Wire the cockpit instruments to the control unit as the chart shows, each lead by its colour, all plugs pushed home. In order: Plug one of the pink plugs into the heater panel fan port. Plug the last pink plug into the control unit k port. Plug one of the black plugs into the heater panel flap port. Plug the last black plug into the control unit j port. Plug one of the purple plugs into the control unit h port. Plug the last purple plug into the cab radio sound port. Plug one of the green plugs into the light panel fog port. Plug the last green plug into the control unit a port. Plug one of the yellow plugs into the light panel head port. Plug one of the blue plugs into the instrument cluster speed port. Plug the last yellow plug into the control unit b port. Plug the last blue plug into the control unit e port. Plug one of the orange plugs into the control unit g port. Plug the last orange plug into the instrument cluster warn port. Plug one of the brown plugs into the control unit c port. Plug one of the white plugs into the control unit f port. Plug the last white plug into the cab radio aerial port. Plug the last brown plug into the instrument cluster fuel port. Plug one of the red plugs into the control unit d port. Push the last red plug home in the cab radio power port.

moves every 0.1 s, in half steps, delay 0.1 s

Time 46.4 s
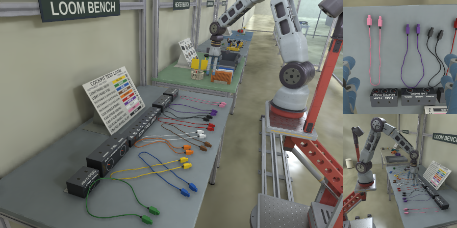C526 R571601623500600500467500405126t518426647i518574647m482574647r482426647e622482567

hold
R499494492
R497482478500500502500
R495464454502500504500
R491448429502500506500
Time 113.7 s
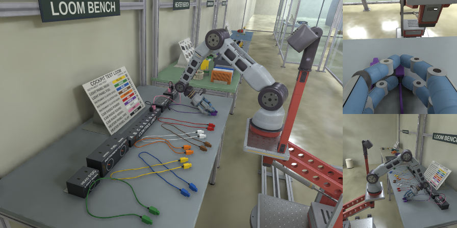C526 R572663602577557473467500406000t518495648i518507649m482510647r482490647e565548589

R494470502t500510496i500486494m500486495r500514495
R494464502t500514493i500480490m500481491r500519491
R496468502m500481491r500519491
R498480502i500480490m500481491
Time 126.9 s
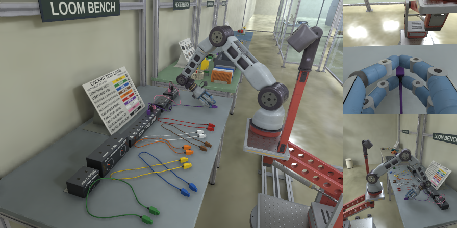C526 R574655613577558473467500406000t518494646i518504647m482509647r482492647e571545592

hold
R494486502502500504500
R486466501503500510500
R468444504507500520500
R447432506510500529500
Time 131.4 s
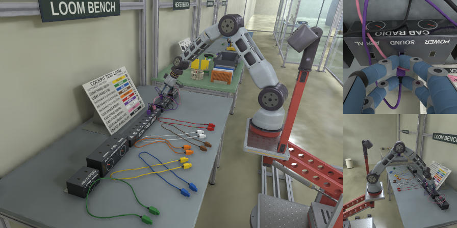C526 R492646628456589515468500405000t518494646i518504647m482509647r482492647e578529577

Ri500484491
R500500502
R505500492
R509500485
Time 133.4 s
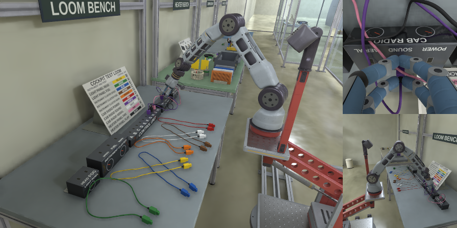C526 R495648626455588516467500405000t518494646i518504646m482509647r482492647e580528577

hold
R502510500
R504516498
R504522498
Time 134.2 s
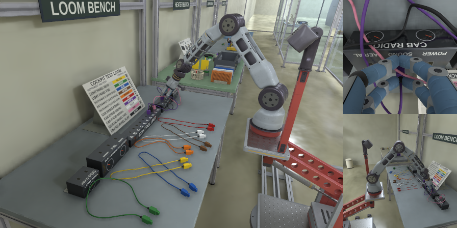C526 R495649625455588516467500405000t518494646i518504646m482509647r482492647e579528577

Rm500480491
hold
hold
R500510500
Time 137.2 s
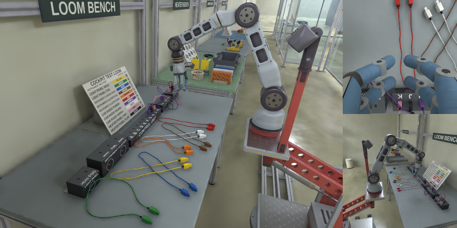C526 R522616574522597493467501406011t518486647i518514646m482514646r482486647e590514552

R515484451493500485500
R510490469
R505498484
R502498494498500498500
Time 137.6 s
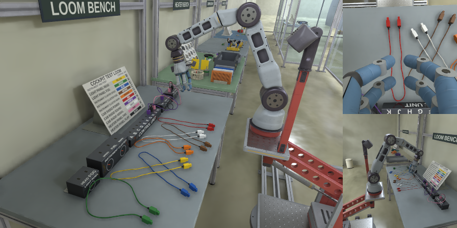C526 R526612563532594489467500406011t518486647i518514646m482514646r482486647e590514549

hold
hold
B500501500
B500507500
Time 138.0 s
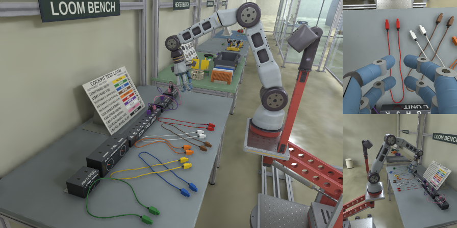C526 R526612562533594489467500406011t518486647i518514646m482514646r482486647e589514549

B500518500
B500533500
B500546500
B500555500
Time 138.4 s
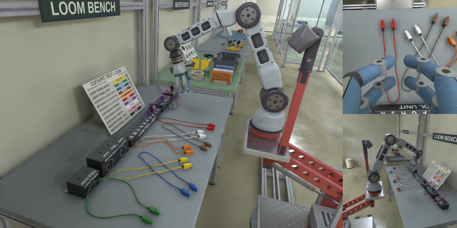C526 R524612556533594488467500406011t518486647i518514646m482514646r482486647e587514543

B500562500
B500565501
B500566501
B500562500
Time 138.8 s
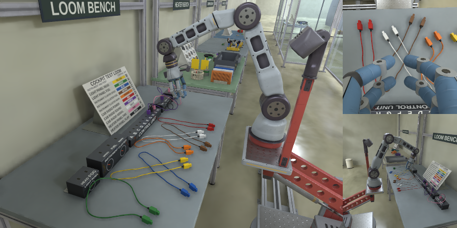C526 R516612532533594489467500405011t518486647i518514646m482514646r482486647e579514519

B501557500
B501548500
B500537500
B499523500
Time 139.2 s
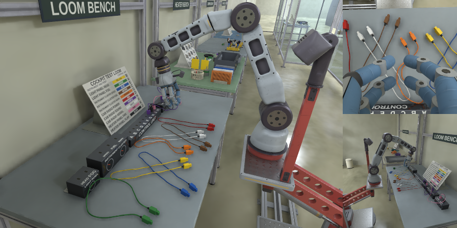C526 R508612509533594489467500405011t518486647i518514646m482514646r482486647e571514496

B500509500
hold
hold
hold
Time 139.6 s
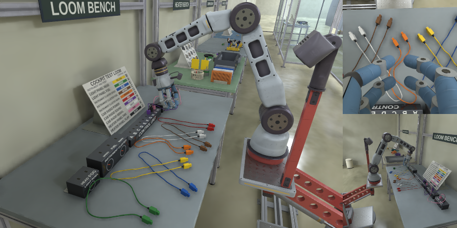C526 R506612504533594489467500405011t518486647i518514646m482514646r482486647e569514491

hold
hold
R497506484
R492512463
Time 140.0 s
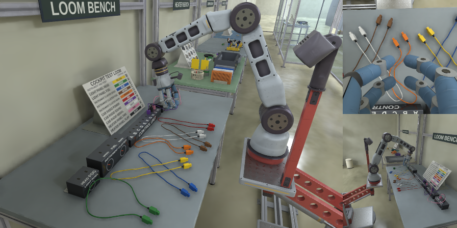C526 R506612504533594489467500405011t518486647i518514646m482514646r482486647e570514491

R486524433498502494500
R482532411495502490500t500498500i500502500m500502500r500499500
R477538396493504485500t500495500i500506500m500505500r500495500
R477536394493506483500t500492500i500509500m500509500r500492500
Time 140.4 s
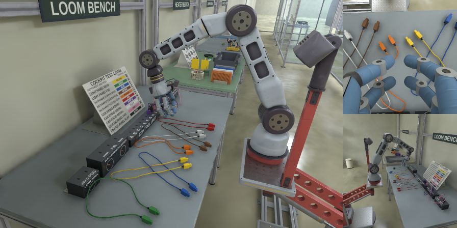C526 R503617489537592486466500406014t518485647i518515646m482515646r482485647e565516487

R477538392491506481500t500490500i500511500m500511500r500489500
R479538392489506481500t500490500i500511500m500511500r500489500
R479538392489506481500i500507500
R479540394489506481500
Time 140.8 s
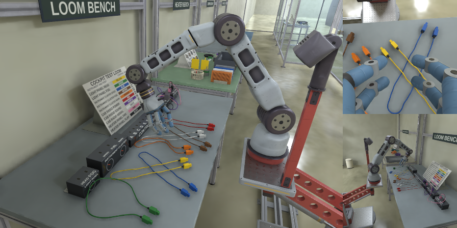C526 R499625466548585480462499407037t518473647i518527647m482526646r482474647e553524480

R477540394489506479500
R477540394489506479500
R477538394489508479500
R479538394491508479500
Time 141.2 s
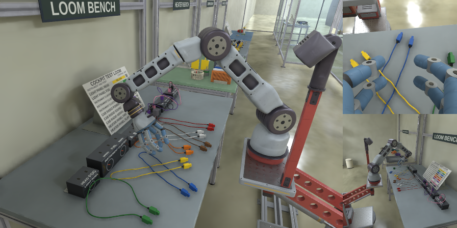C526 R494632444559576472459499409041t518471647i518529647m482529646r482471647e540536472

R481542394491506481500
R483544395489506481500
R485544397491506483500
R487546401491506483500
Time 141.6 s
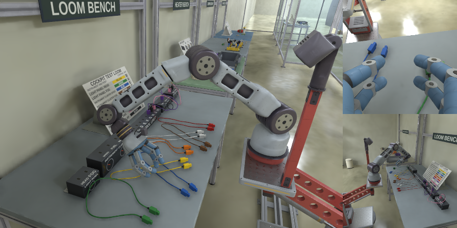C526 R490641422568565465455500411041t518471647i518529647m482529646r482471647e529551462

R492542413493506487500
R495538431495504492500
R499526452496502496500
R498518470
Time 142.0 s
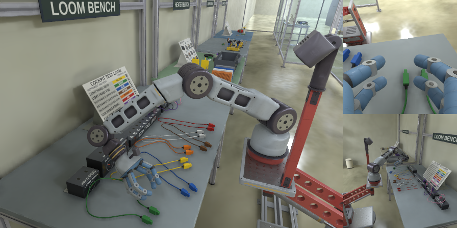C526 R489649405572558461453500412041t518471647i518529647m482529646r482471647e524565453

R499508486
hold
hold
hold
hold
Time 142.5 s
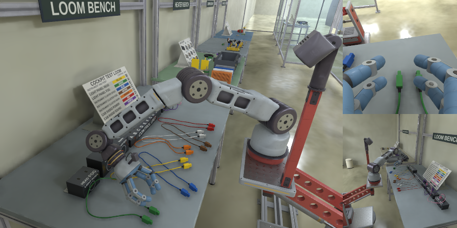C526 R489650402572557461452500412041t518471647i518529647m482529646r482471647e523568451

hold
R500500502
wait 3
R498516502t500504500i500497500m500497500r500504500
R494534504t500507500i500493500m500493500r500507500
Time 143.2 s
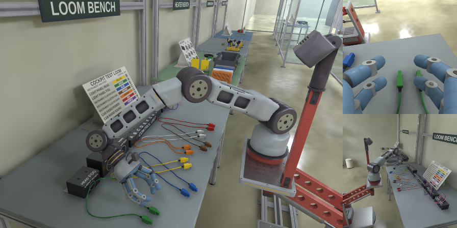C526 R489650403572557461452500412041t518471647i518529647m482529646r482471647e523568451

R494552506500502500500t500510500i500490500m500490500r500510500
R496556504t500505500i500490500m500489500r500506500
R500548502t500505500i500495500m500495500r500506500
R502532498t500505500i500495500m500495500r500506500
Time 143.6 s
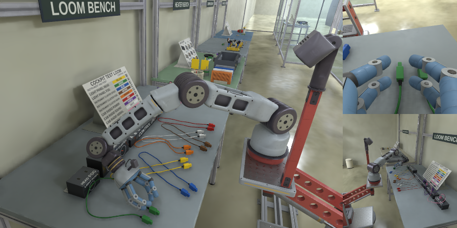C526 R488659404572557460451500413023t518480647i518520647m482520647r482479647e520574451

R504514496t500505500i500495500m500495500r500506500
R506506496t500505500i500495500r500506500
R504500498t500505500i500495500m500495500r500506500
Rt500505500i500495500m500495500r500506500
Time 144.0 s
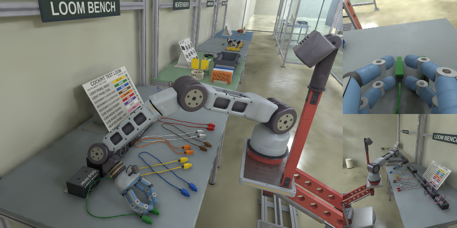C526 R489664403572557460451500413012t518486647i518514647m482514647r482486647e520576450

Rt500505500i500495500m500495500r500506500
Rt500505500i500495500m500495500r500506500
Rt500505500i500495500m500499500r500502500
Rt500502499i500497499m500496498r500505498
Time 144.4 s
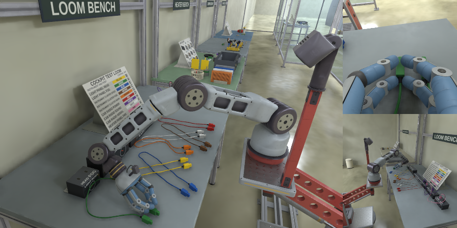C526 R489664403572557460451500413000t518492647i518508647m482510647r482490648e520576450

Rt500506497i500491496m500488495r500512495
Rt500510495i500485493m500483493r500518492
Rt500512494i500483491m500480491r500520490
R500498500
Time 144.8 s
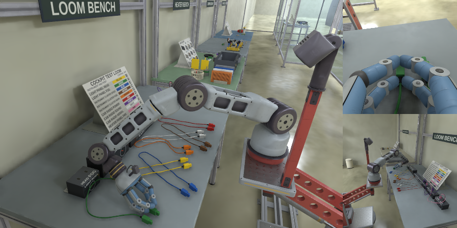C526 R489664403572557460451500413000t518495646i518506646m482509647r482492647e520576450

R498490500i500484492
R498480502
R496470504
R494464504
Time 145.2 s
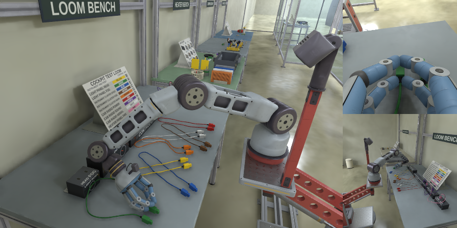C526 R488661403572557460451500413000t518495646i518506646m482509647r482492647e520575451

R494470502
R496478502
hold
R500496500
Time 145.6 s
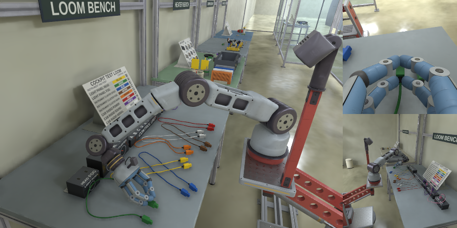C526 R487655404571557460451500413000t518495646i518506646m482509647r482492647e521572451

hold
hold
R500498500
R496486504504500504500
R489468507505498512500
